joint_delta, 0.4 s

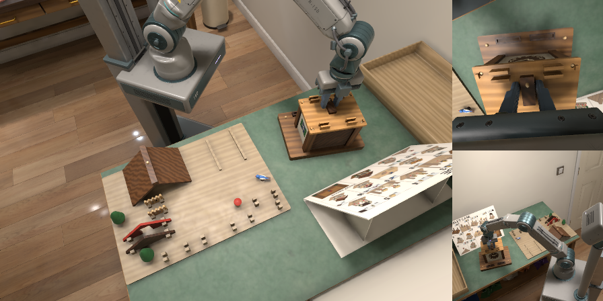R joints -6 36 -12 89 8 56 50, 624 -24 162, 1 0 -100, 85 52 0, 27. Torso joints 555. Base. Camera 583 -628 841, -24 43 -87, 92 39 -6

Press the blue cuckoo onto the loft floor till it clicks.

R519459498494490546465500 B500500500
